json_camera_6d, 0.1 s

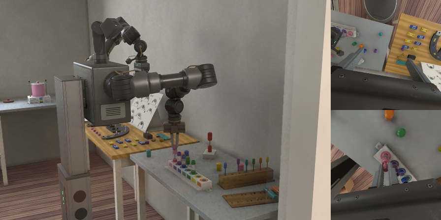R 49 183 1993, 2 98 21, 100 0 -7, 12. L -132 -148 2149, 2 98 21, -45 -18 88, 110. Base. Camera 734, -2 -98 -21
{"right": {"position": [0.049, 0.183, 1.993], "rotation": [0.066, -0.213, 0.975, 0.998, -0.004, -0.068], "gripper": 0.012}, "left": {"position": [-0.132, -0.148, 2.149], "rotation": [-0.895, 0.111, -0.432, -0.445, -0.184, 0.876], "gripper": 0.110}, "base": [0.000, 0.000, 0.000]}

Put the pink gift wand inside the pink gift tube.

{"right": {"position": [0.049, 0.194, 1.995], "rotation": [0.065, -0.217, 0.974, 0.998, -0.006, -0.068], "gripper": 0.010}, "left": {"position": [-0.133, -0.148, 2.148], "rotation": [-0.895, 0.112, -0.432, -0.445, -0.184, 0.876], "gripper": 0.110}, "base": [0.000, 0.000, 0.000]}
